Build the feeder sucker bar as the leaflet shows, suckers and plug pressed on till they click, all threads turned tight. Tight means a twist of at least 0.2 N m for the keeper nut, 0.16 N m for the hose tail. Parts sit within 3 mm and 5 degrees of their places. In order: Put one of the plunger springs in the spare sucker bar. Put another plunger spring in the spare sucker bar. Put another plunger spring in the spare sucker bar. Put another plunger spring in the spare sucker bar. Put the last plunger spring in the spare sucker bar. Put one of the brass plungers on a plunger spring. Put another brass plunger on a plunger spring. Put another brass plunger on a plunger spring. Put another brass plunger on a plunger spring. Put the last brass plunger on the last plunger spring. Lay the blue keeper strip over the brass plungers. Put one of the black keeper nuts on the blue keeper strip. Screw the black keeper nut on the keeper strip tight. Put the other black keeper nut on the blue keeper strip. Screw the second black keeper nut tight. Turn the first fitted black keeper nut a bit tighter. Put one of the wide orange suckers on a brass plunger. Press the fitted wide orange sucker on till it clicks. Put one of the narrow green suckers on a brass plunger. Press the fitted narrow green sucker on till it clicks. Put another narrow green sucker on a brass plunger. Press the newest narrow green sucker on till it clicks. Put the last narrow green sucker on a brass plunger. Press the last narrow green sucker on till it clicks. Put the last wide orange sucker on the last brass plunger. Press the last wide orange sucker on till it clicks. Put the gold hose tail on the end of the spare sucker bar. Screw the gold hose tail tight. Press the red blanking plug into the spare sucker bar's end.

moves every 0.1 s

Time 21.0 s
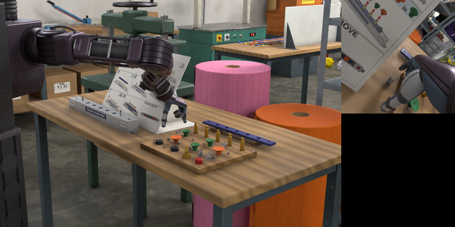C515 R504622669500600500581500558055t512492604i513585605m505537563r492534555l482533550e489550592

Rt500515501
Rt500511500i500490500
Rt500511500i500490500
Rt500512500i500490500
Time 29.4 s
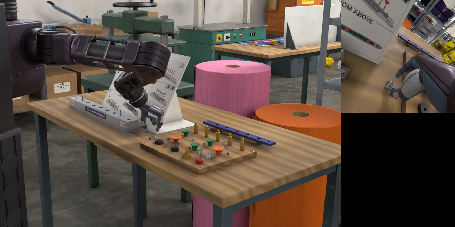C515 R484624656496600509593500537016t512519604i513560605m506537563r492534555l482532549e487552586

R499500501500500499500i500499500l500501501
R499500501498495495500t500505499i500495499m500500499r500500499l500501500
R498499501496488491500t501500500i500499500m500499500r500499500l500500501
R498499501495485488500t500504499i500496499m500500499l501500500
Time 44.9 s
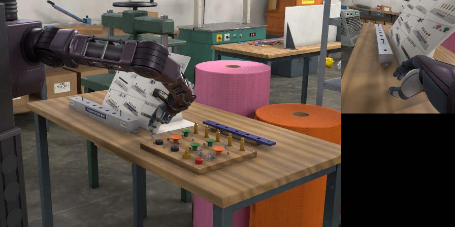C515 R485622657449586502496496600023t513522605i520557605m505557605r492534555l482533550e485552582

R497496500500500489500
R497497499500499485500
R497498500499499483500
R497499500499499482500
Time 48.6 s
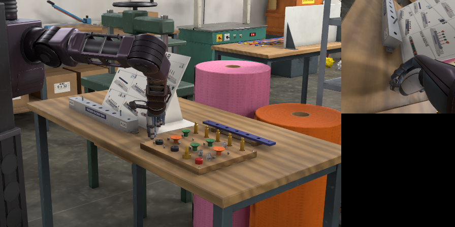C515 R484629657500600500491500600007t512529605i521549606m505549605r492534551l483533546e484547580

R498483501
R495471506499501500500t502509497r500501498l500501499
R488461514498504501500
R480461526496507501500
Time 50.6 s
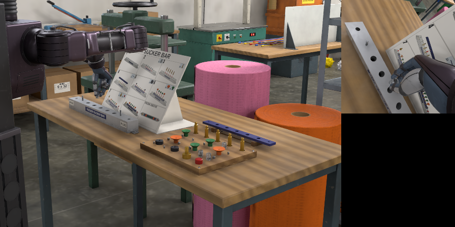C515 R427611730486596475547529583007t513529605i521549606m506548605r491535548l482535544e469549670

R482521521
R492518509
R497510502
hold
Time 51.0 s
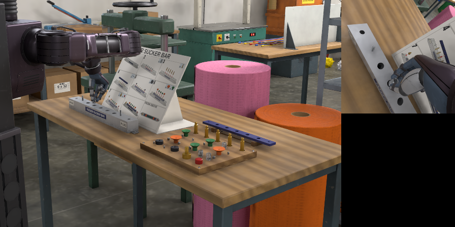C515 R424616734486596475548529583007t513529605i521549606m506548605r491535548l482535544e463554675

hold
hold
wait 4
R499502498
R499504498e501497499
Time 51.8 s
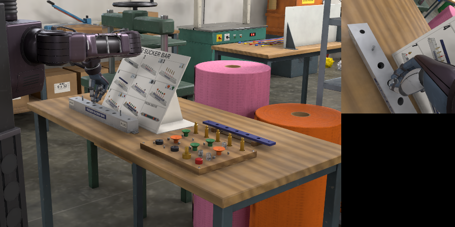C515 R424617733486596475548529583007t513529605i521549606m506548605r491535548l482535544e463554674

R499505499m500498499e500494500
R499502501e499493501
R500501502e498493502
R501500503501500499500e497492503
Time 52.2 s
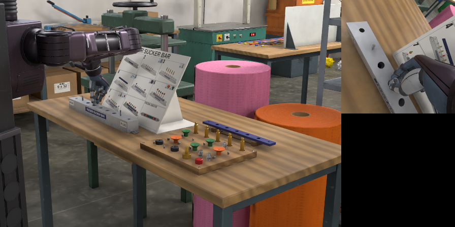C515 R424619734486596475548529583007t513529605i521549606m506549605r491535548l482535544e463552675

R500501500507500496500e499488502
R497501497514500492500
R496502494518500490500
R496504494517500490500e499499501
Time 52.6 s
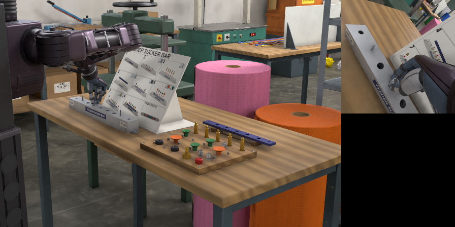C515 R424619733496600493550508587007t513529605i521549606m506549605r491535548l482535544e463549675

R497503496511500494500
hold
hold
hold
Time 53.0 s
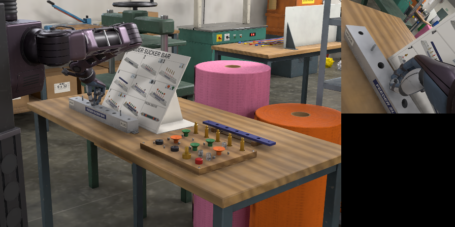C515 R424620733500600500550500587007t513529605i521549606m506549605r491535548l482535544e463548675

Rt501505499i499496499m500499500
Rt500501500i500499500m500499500
Rt500498500i500502500m500502500
Rt500496500i500504500m500504500
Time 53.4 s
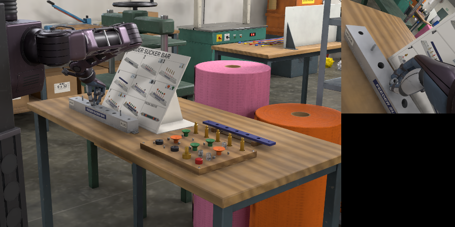C515 R424620733500600500550500587011t513527605i521550607m506550605r491535548l482535544e463548675

Rt500492500i500511499m500509500r500500501l500500501
Ri499509499l500499503
Rt500497500i499505499m500504500r500499505
Ri499500499l501498504
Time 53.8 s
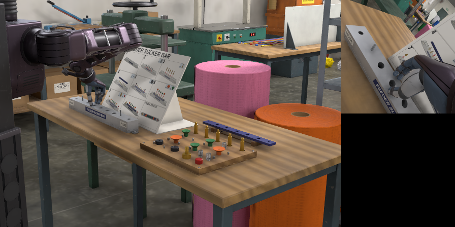C515 R424620733500600500550500587025t513520605i520559606m506557606r491535550l482534546e463548675

Rr500499503
Ri500499500r500500502l501499502
R499493499r500500502l500500502e498492501
R499483499e499479500
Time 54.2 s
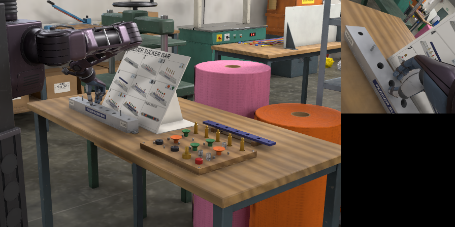C515 R424618733499600500550500587024t513521605i520558605m506557606r491534554l482533549e462547675

R505475492500501499500r500500502e505472494
R515476478500502499500e517475483
R527483466500503500500e528482472
R535492459500504500500e533490465
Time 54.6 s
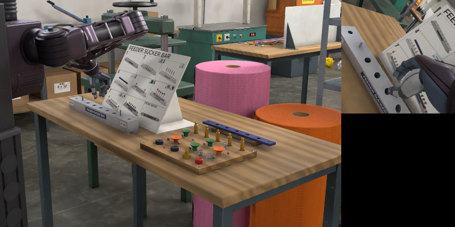C515 R431610724500600500552500585024t513521605i520557605m506557606r491534555l482533550e468538670

R539498457500505500500e534495460
R538501458500505500500e531498458
R538500459499506500500
R538501459499506500500
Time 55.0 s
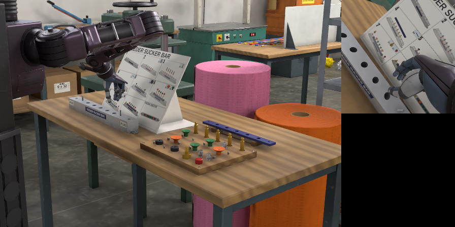C515 R447610707500600500559500581024t513521605i520557605m506557606r491534556l482533550e481537653

R539500459499506500500
R539501459500506499500
R539501459500507499500
R539501458500507499500
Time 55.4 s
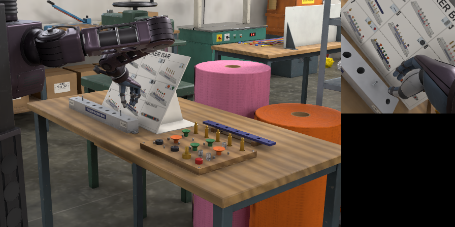C515 R462611692500600501565500576024t513521605i520557605m506557606r491534556l482533550e490539630

R538500458499507500500
R537501457499506500500
R536501457500507500500e495522428
R535501456500507500500e487523427
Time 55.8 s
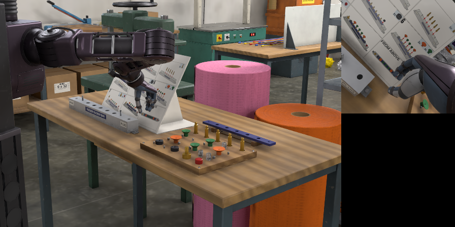C515 R479611673499600501572500569024t513521605i520557605m506557606r491534556l482533550e491545601

R535500454499507499500
R534500454499507499500
R533500454500507499500
R532501453500507500500
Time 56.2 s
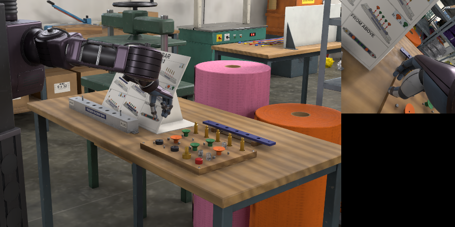C515 R491611657500600500578500563024t513521605i520557605m506557606r491534556l482533550e482553576

R531501453500506500500
R530501452500506500500
R530501451500505499500
R529501451499505499500
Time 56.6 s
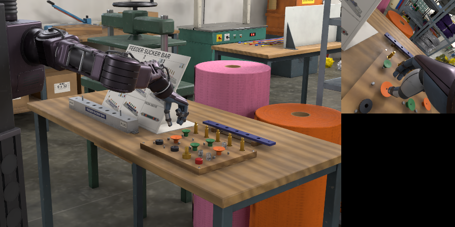C515 R505612634500600501583500556024t513521605i520557605m506557606r491534556l482533550e468556558

R528501451499505500500e471501475
R527501451500505500500e474499480
R528502451e478497484
R527504453e484496489
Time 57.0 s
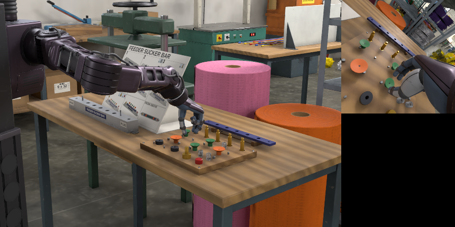C515 R515613617500600501586500552024t513521605i520557605m506557606r491534556l482533550e457556550

R524507459
R517510471
R509510483
hold
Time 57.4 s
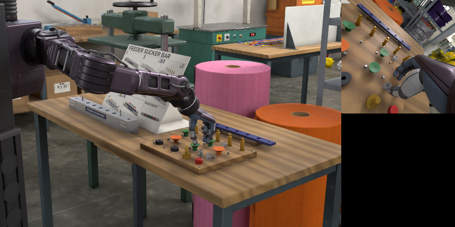C515 R523616604500600501586500552024t513521605i520557605m506557606r491534556l482533550e455554548

hold
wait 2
R500500501
hold
R500503501
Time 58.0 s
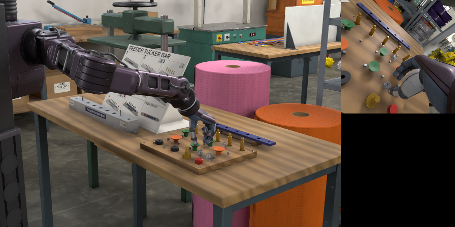C515 R523617603500600501586500552024t513521605i520557605m506557606r491534556l482533550e454555548

R499507502
R499512502
R499515501
R499514501
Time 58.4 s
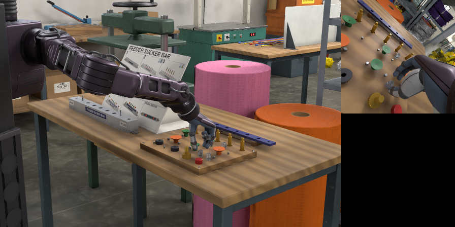C515 R523621603500600501586500552024t513521605i520557605m506557606r491534556l482533550e455555549

R499511501
R499507502
hold
hold
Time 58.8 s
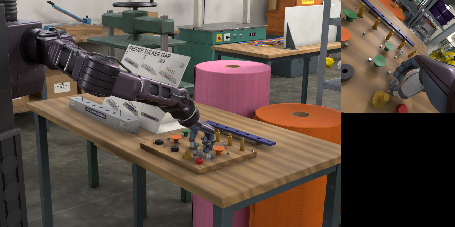C515 R523624603500600500586500552024t513521605i520557605m506557606r491534556l482533550e456556549

hold
Rt499507500i500495500m499494500
hold
Rt500507500i500495500m500494500
Rt500507500i500494500m500494500
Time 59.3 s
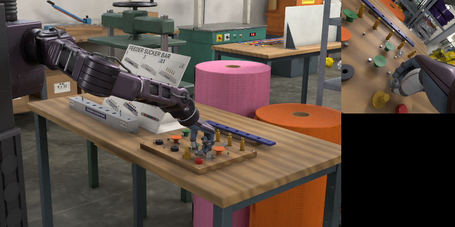C515 R523624603500600500586500552014t512527605i520553605m505552606r491534556l482533550e456556549

Rt500506500i500495500m500494500
Rt500503499i499499500m500498499
Rt501508497i499498499m500498498r500500499l501500499
Rt501511496i499497498m500497497r500500497l501500498
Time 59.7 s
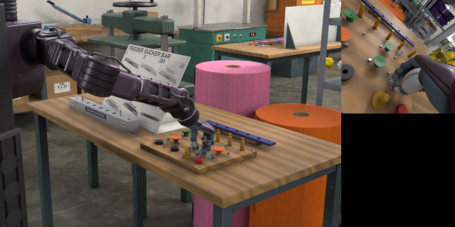C515 R523624603500600501586500552009t512528606i520551606m505549606r491534556l482533550e456556549

Rt501510497i499496498
Ri499494498m500495498l501500498
Rr500500498l500500498
Rr500500498
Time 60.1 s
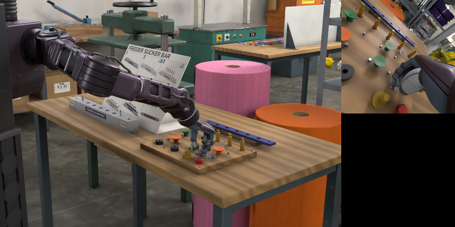C515 R523624603500600500586500552008t513530605i520551605m505549605r492534552l483533547e456556549

hold
Rt500509497r500500498l500500498
hold
hold
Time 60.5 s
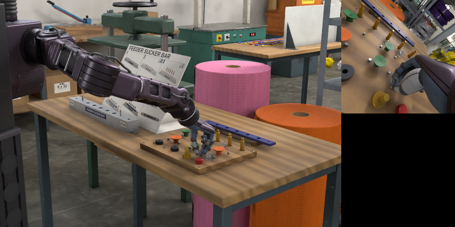C515 R523624603500600500586500552008t513530605i520551605m506549605r492534550l482533545e456556549

R500500502r500501498l501501499
hold
hold
hold
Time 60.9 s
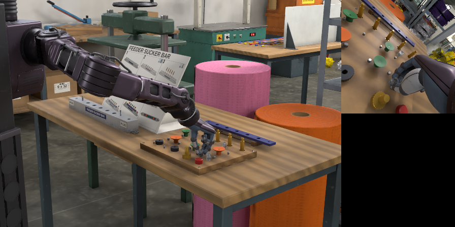C515 R523624604500600500586500552008t513530605i520551605m506549605r492535549l482534544e456556549

R498488503r500501499l500501499
R495478507e497497498
R486476522499499501500e500499500
R476481537498497501500e506501504
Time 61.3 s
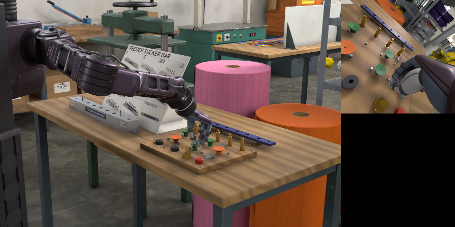C515 R521618607500600500585500552008t513530605i520551605m506549605r492535548l482535543e455556549

R470487548498496502500e514500509
R469492550498495502500e519500513
R469495550498495503500e524501518
R468496550497494503500e528500522
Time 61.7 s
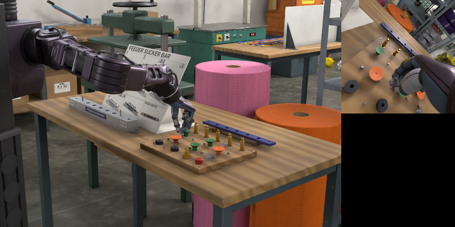C515 R507614628497600497581505558008t513530605i520551605m506549605r492535548l482535543e462556554

R468497550497493503500
R467497550497493503500
R467497549498493503500
R466497548498493503500
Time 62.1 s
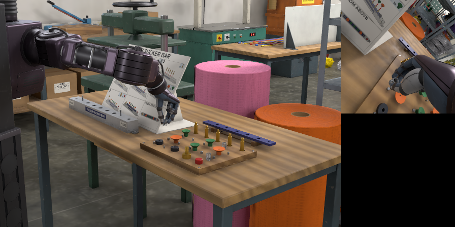C515 R495613645494600493576509564008t513530605i520551605m506549605r492535548l482535543e476554567

R465497548497493503500
R465497547497493503500
R464497547497493503500
R464496546497493503500
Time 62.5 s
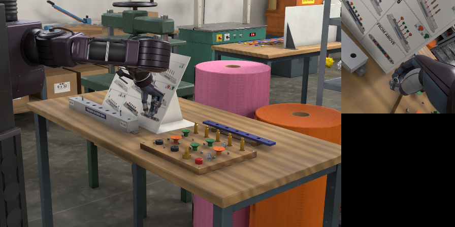C515 R481612664491599488569515571008t513530605i520551605m506549605r492535548l482535543e488550589

R463496546497493503500e514485565
R463497546497493503500e509485567
R463496545498493503500e503486564
R461497545498493503500e498491562
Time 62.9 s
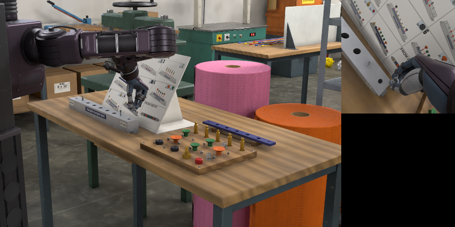C515 R465610684488598482560521577008t513530605i520551605m506549605r492535548l482535543e492544616

R461496544498493503500e492492561
R460497544498494503500e487489560
R461496544498494502500e481484559
R461496544498494502500e477488556
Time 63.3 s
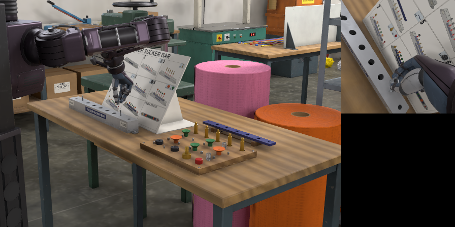C515 R449609702487597478552526581008t513530605i520551605m506549605r492535548l482535543e487540641

R461496544498495502500e475494551
R462498544499496502500
R465504541
R469513536
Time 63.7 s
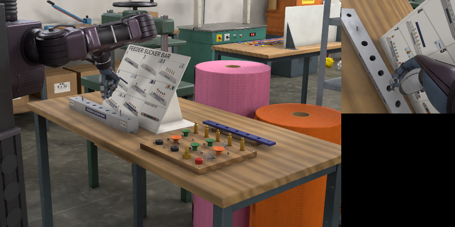C515 R437609717486596475548529583008t513530605i520551605m506549605r492535548l482535543e476539661

R480520524
R491523511
R498516502
R499506499500500500500
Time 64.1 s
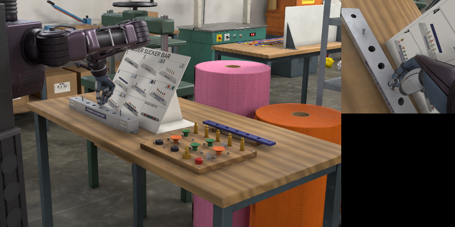C515 R431617724486596475548529583008t513530605i520551605m506549605r492535548l482535543e470545668

R499500499
hold
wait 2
Rt501509497m500496499
R499499498
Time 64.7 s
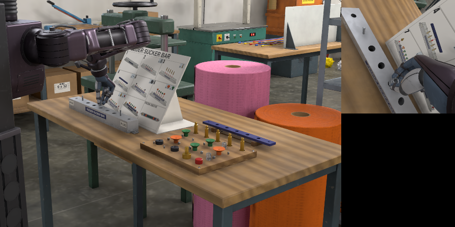C515 R431617724485596475548529583008t513530605i520551605m506549605r492535548l482535543e470545668

hold
hold
hold
R499502499
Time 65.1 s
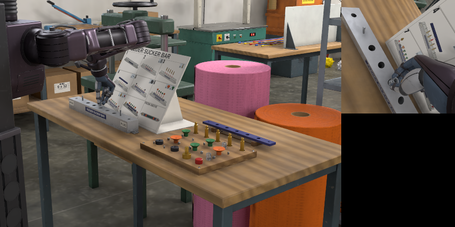C515 R431617724485596475548529583008t513530605i520551605m506549606r492535548l482535543e471545668

R500504498
hold
R500502500
R501501503e498498502
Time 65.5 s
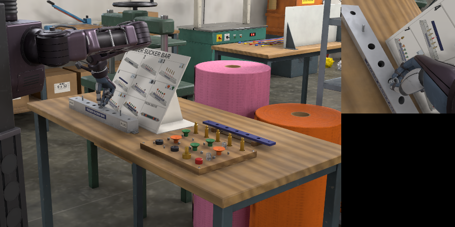C515 R432618723485596475548529583008t513530605i520551605m506549606r492535548l482535543e471546667

R501501504501500499500
R499501501507500496500
R497502496514500492500
R496503493518500490500
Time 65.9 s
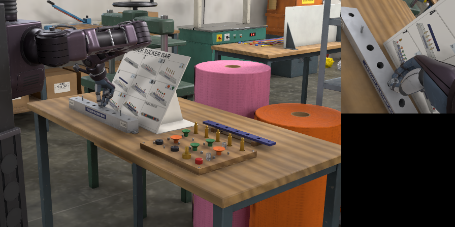C515 R432619723492599487549515586008t513530605i520551605m506549606r492535548l482535543e471546667

R496504494517500490500
R496503496511500493500
hold
hold
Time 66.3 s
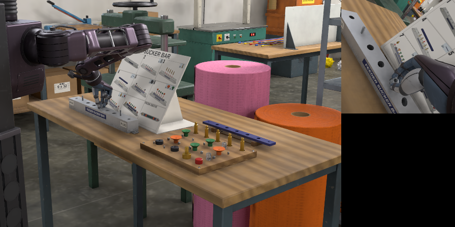C515 R432620723500600500550500587008t513530605i520551605m506549606r492535548l482535543e471548667

hold
Rt500505499i500497499m500498499
Rt500499500i500499500m500499500
Rt500498500i500502500m500502500
Rt500496500i500505500m500504500
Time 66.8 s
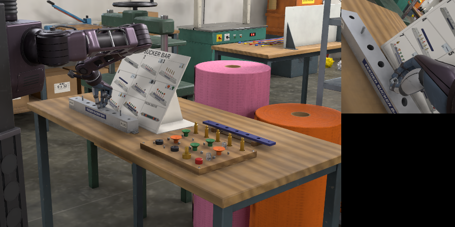C515 R432620723500600500550500587009t513528605i521551605m506549606r492535548l482535543e471548667

Rt500493500i500508500m500509500r500500501l500500501
Rt500492500i499507500l500498502
Rt500493499i499502500m500505500r500499505l500498505
Rm500501500r500500504
